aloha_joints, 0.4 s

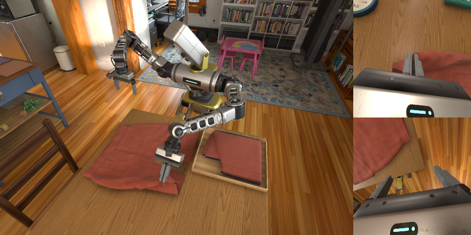R joints -7 125 25 113 128 -89 30, 341 -317 222, 0 0 -100, 5 -100 0, 110. L joints 102 21 -105 64 73 -59 54, 693 142 131, 64 4 -77, 6 -100 0, 4. Torso joints 234. Base. Camera 1049 392 840, -67 -35 -66, -47 88 0
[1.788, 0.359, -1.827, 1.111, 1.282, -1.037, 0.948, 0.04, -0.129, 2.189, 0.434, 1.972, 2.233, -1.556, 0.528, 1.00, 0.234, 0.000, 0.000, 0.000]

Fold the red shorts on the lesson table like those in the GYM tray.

[1.766, 0.257, -1.790, 1.056, 1.282, -1.041, 0.919, 0.00, -0.118, 2.179, 0.426, 1.976, 2.229, -1.562, 0.533, 1.00, 0.235, 0.010, 0.000, 0.066]
